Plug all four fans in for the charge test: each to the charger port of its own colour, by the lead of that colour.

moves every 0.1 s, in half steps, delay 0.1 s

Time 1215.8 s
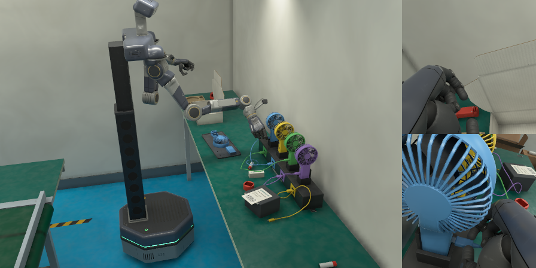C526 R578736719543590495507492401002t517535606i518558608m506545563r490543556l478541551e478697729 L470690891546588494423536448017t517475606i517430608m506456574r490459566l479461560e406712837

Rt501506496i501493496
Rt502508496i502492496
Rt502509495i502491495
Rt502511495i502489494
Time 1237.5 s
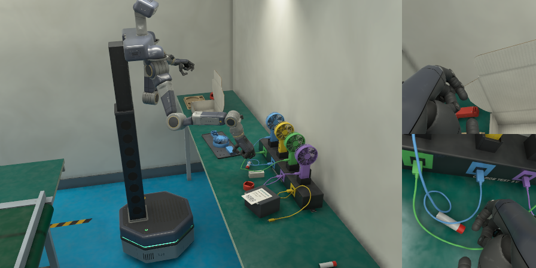C526 R542745691473593523590533471026t516519606i516576607m506543575r490540566l479539560e458700706 L470690891546588494423536448017t517475606i517430608m506456574r490459566l479461560e406712837

hold
hold
R492492515501490498500t500498500i500502500
R482484532503478495500t499496502i499503501
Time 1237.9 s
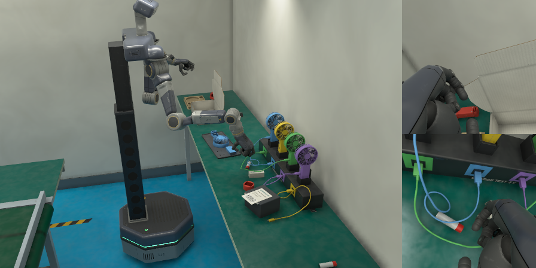C526 R542743692473593524590534471026t516519606i516576607m506543575r490540566l479539560e458700706 L470690891546588494423536448017t517475606i517430608m506456574r490459566l479461560e406712837

R474476547504468493500t499496502
R471472558507462490500t499496503i499503503
R471470565507460490500t499497504i499503504
R471472565509458489500t500497504i500504506
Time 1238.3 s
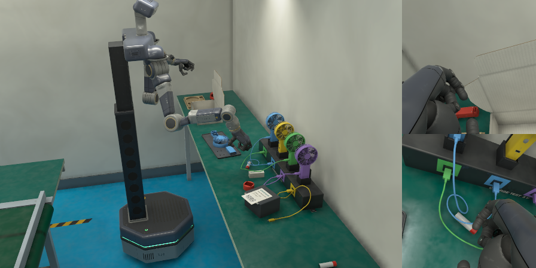C526 R537739701473594521595529493032t515515608i516579609m506543575r490540566l479539560e454703709 L470690891546588494423536448017t517475606i517430608m506456574r490459566l479461560e406712837

R471474565510458491500t500497504
R471478565510458493500t500497504i500503505
R473480566511458495500t500497504i500502504
R475482565513456494500t500497504i500503504
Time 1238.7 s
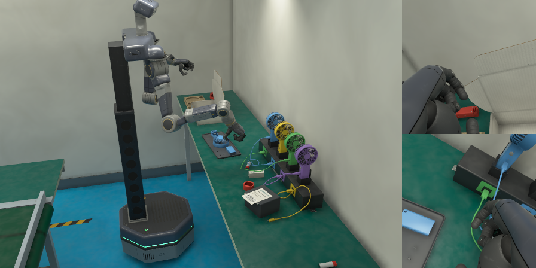C526 R531733715474595518594521525038t515511614i515584616m506543575r490540566l479539560e450705712 L470690891546588494423536448017t517475606i517430608m506456574r490459566l479461560e406712837

R475486567513456494500t500497505i500503504e500498500
R475490567512456497500i500503504e503498497
R477494567512456499500t502496506i500503505
R480498568512456499500
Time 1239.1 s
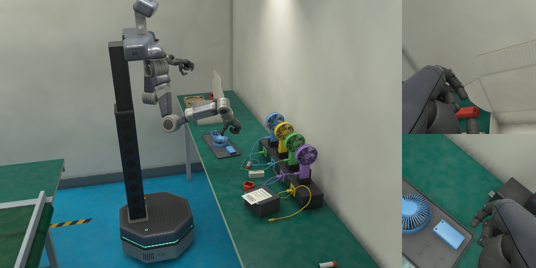C526 R526730730471594517581514556044t515507619i515588621m506543575r490540566l479539560e450706713 L470690891546588494423536448017t517475606i517430608m506456574r490459566l479461560e406712837

R482502569510456499500i500500502
R482506569511456501500t499500501
R482510569511456501500t498500500
R483512571509456502500
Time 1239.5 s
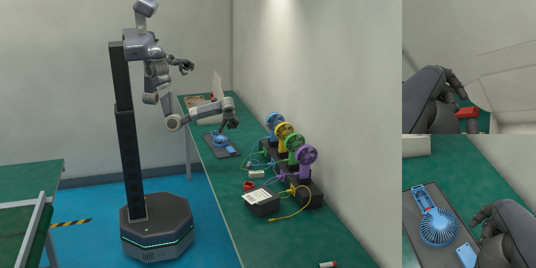C526 R522731745466593514557509581048t517504624i515590625m506543575r490540566l479539560e454705714 L470690891546588494423536448017t517475606i517430608m506456574r490459566l479461560e406712837

R485514571509456502500
R486514568509456504500
R486512562507462502500
R488512551505468503500
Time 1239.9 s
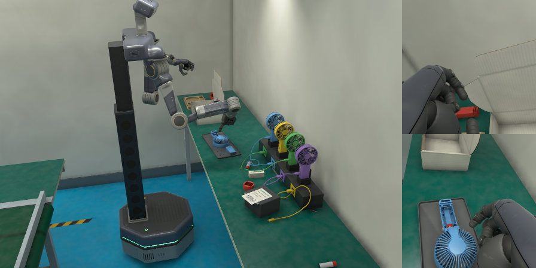C526 R519734762460591507523503597048t515504624i515589625m506543575r490540566l479539560e464702716 L470690891546588494423536448017t517475606i517430608m506456574r490459566l479461560e406712837

R490510538505476503500e531486506
R493506527504484501500
R496502514502492499500
hold
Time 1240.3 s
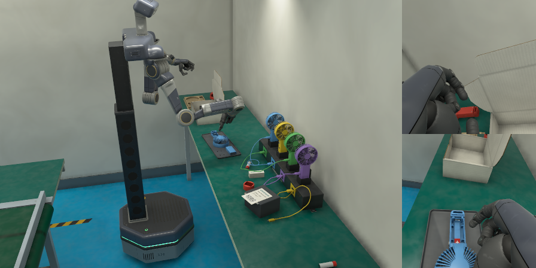C526 R517736769458591503507500600048t515504624i515589625m506543575r490540566l479539560e469700717 L470690892546588494423536448017t517475606i517430608m506456574r490459566l479461560e406712837

R498498499500500500500
hold
hold
R500500500 B500498501
B499493501
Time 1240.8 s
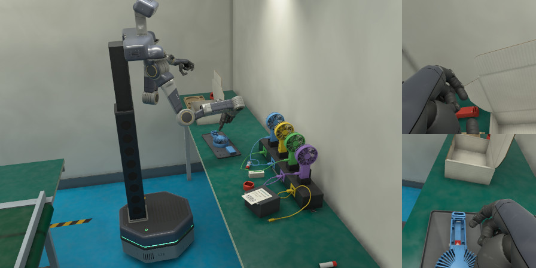C526 R517736769458591502506500600048t515504624i515589625m506543575r490540566l479539560e469700717 L470690891546588494423536448017t517475606i517430608m506456574r490459566l479461560e406712836

B499488502
B498483502
B498478503
B497473504
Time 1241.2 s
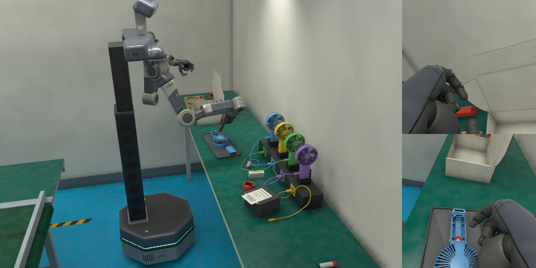C526 R518736765458591502505500600048t515504624i515589625m506543575r490540566l479539560e471700711 L470690887546588494423536447017t517475606i517430608m506456574r490459566l479461560e406712829

B497469505
B496465506
B496461506
B496457506
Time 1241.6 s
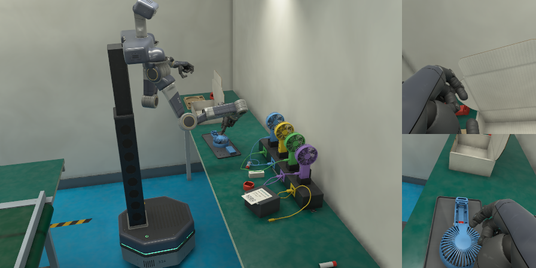C526 R520736754458591501504500600048t515504624i515589625m506543575r490540566l479539560e473700701 L470690875546588494424536446017t517475606i517430608m506456574r490459566l479461560e407712819

B496453507
B495449508
B494446509
B494443509
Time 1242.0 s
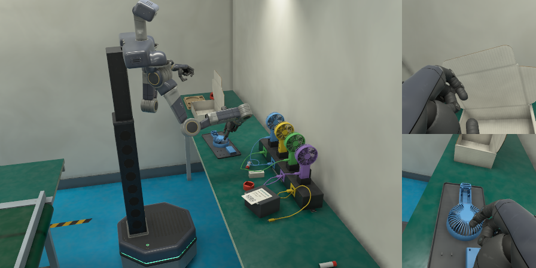C526 R524736734458591500501500600048t515504624i515589625m506543575r490540566l479539560e479700676 L471690853546588495425536444017t517475606i517430608m506456574r490459566l479461560e410712792

B494440509
B494438510
B494436510
B494433510
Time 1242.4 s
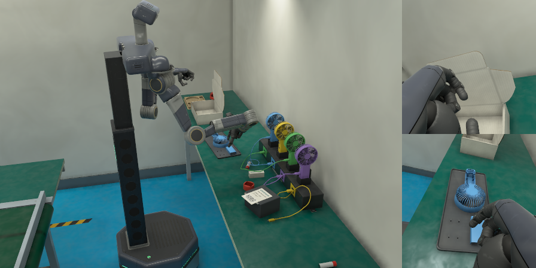C526 R528736713458591499499500600048t515504624i515589625m506543575r490540566l479539560e483700658 L472690832547588497427536442017t517475606i517430608m506456574r490459566l479461560e412712772

B493431510
B493431511
B493430511
B493429511
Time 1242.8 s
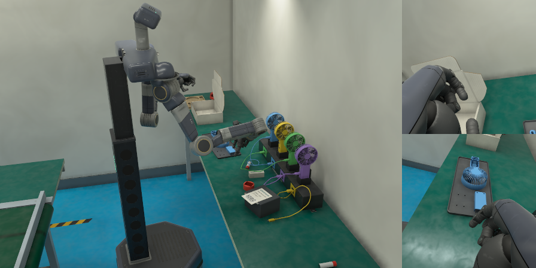C526 R534736687458591498496500600048t515504624i515589625m506543575r490540566l479539560e492700631 L474690804547588498429536440017t517475606i517430608m506456574r490459566l479461560e416712743

B493428511
B494429511
B494429511
B493430511
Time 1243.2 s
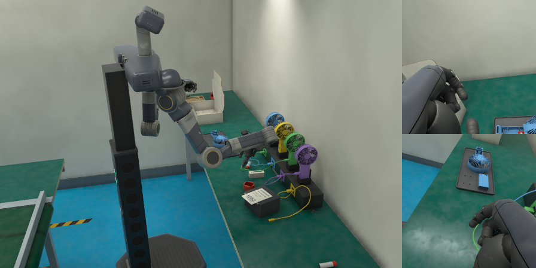C526 R541736661458591497492500600048t515504624i515589625m506543575r490540566l479539560e501700602 L478690775547588500431536438017t517475606i517430608m506456574r490459566l479461560e422712712

B493431511
B493433511
B494434510
B494436510
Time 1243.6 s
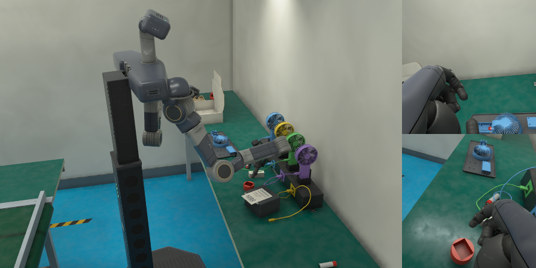C526 R550736635458591495489500599048t515504624i515589625m506543575r490540566l479539560e511700575 L482690747547588502433536435017t517475606i517430608m506456574r490459566l479461560e428712682

B494439509
B494442509
B495444509
B495447508
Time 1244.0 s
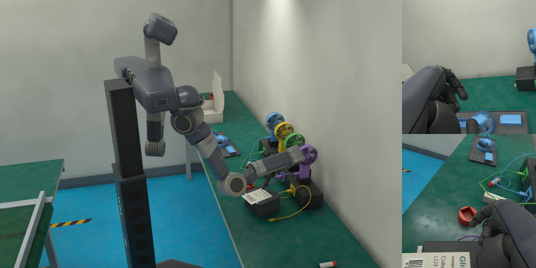C526 R559736609458591494486500599048t515504624i515589625m506543575r490540566l479539560e523700546 L487690719546588503435536433017t517475606i517430608m506456574r490459566l479461560e437712650

B495451507
B495455507
R496498501 B496459507
B496463506
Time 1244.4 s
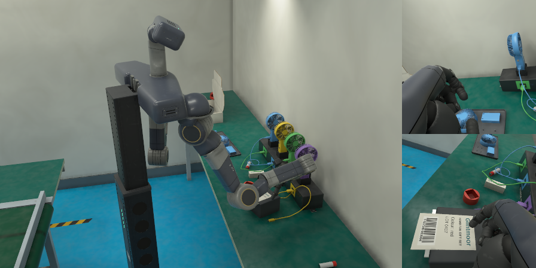C526 R565736594458591493484500599048t515504624i515589625m506543575r490540566l479539560e529700533 L491690702546588504436536432017t517475606i517430608m506456574r490459566l479461560e441712635

B497467505
B497471504
B497475504
B498480503
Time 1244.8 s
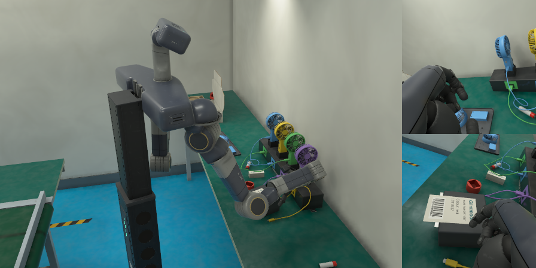C526 R569736581458591492482500598048t515504624i515589625m506543575r490540566l479539560e535700520 L494690689546588505438536431017t517475606i517430608m506456574r490459566l479461560e445712621

B499486502
B499491502
B499495501
hold
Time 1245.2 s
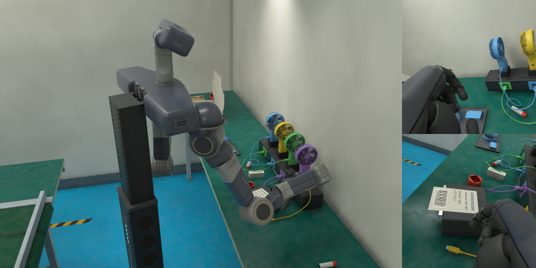C526 R572736576458591492481500598048t515504624i515589625m506543575r490540566l479539560e538700514 L496690682546589505438536430017t517475606i517430608m506456574r490459566l479461560e447712614

hold
hold
hold
hold
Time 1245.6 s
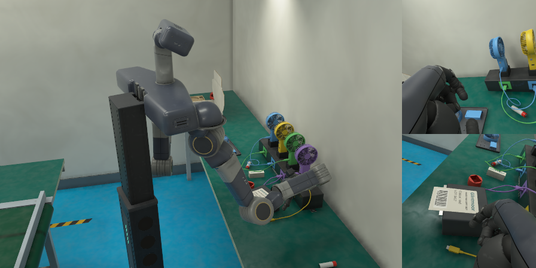C526 R572736576459591492481500598048t515504624i515589625m506543575r490540566l479539560e538700513 L496690683546588505438536430017t517475606i517430608m506456574r490459566l479461560e447712614

R496516499
R491534498500498500500
R487550499500496500500
R485562500500496500500
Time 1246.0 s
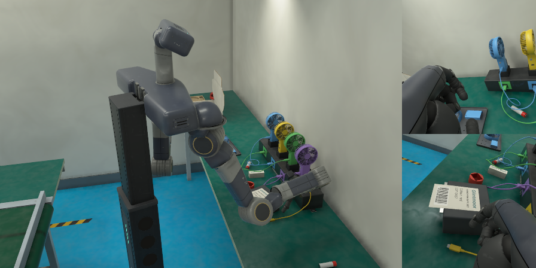C526 R571740576458591492481500598048t515504624i515589625m506543575r490540566l479539560e537701514 L496690682546588505438536430017t517475606i517430608m506456574r490459566l479461560e447712614

R487564499500496500500
R492562500
R496552499
R498542499
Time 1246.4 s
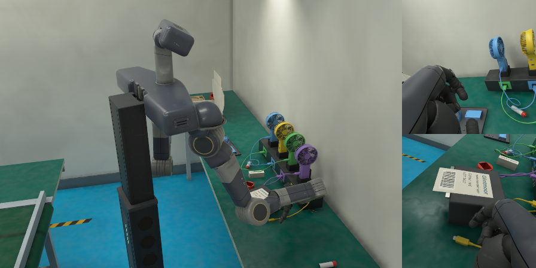C526 R569754576458590490478500598048t515504624i515589625m506543575r490540566l479539560e535702516 L496690682546588505438536430017t517475606i517430608m506456574r490459566l479461560e447712614

R498532499501500498500
R498522499
R498514501
R498510501t500501499i500498497
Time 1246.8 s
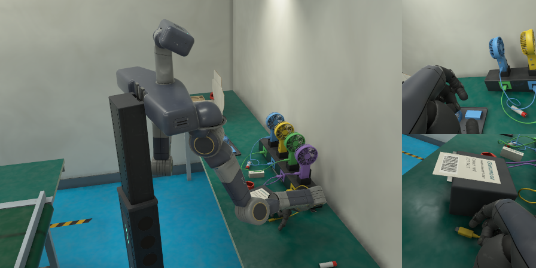C526 R569761576459591491478500598048t515504624i515589625m506543575r490540566l479539560e535702517 L496690682546588505438536430017t517475606i517430608m506456574r490459566l479461560e447712614

R500506500t500504499i500497500
R498506499t500511500i500491500m500500497r500500498l500500498
R496508499t500519500i501484500r500500497l501500497
R496510499t500526498i502475497m500500497
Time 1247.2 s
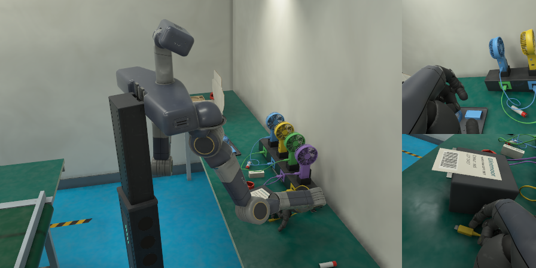C526 R569763576459591491478500598042t517507623i515585624m506543573r490540565l478539559e535702517 L496690682546588505438536430017t517475606i517430608m506456574r490459566l479461560e447712614

R493514498m500500497r500500497l501501497
R493518498i501490498m500500497r500500497
R492518500t497510498m500500497l500500498
R490520503t496504500i500504501m500500497r500500497l500500498
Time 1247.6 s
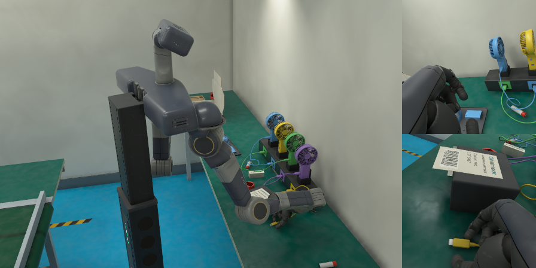C526 R569764575459591490478501598014t521524622i517563621m506544569r491540562l479540555e535702518 L496690682546588505438536430017t517475606i517430608m506456574r490459566l479461560e447712613

R490522501t496506499i500501500m500500497l500500498
R489524499m500500497r500500497l500501498
R487526499m500500497l500501498
R487526499r499501498
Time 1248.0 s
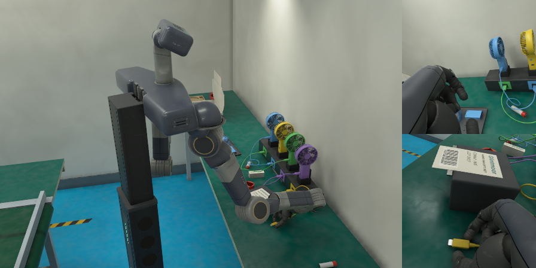C526 R569764575459591490478500598011t522527621i518562620m506544566r491540559l479540553e536702518 L495690682546588505438536430017t517475606i517430608m506456574r490459566l479461560e447712613

Rm500501498l500501499
Rl500501499
Rm500501499r500501499
Rr500502499
hold
hold
Rr500501499
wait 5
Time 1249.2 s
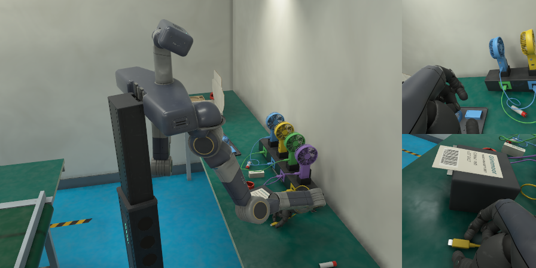C526 R569764575459591490478501598012t522527621i518562620m506545563r490543556l478542551e536702518 L495690682546588505438536430017t517475606i517430608m506456574r490459566l479461560e447712614

hold
R492510500t496502501i499504502m500500501r500500501
R496496501t495492503i498514504m500499505r500499504l501498502
R496490501t494480503i498524505m500498508r500498508l500499505
R498490501t495477503i498525504m500500506r500498505l500498505
R496492499t497482501i499521501m500500506
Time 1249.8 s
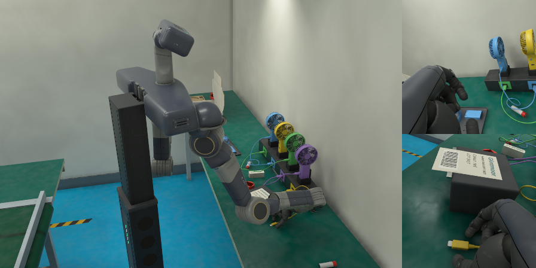C526 R569763576459591490478500598024t518519624i516574624m506543568r490542560l479540553e535702518 L496690683546589505438536430017t517475606i517430608m506456574r490459566l479461560e448713614

R498494499t498492500m500500504r500500502l500500502
R498496499i500502500r500500502l500500502
Rt500501499i500496498r500500504l501500503
Rt501507494i500487486
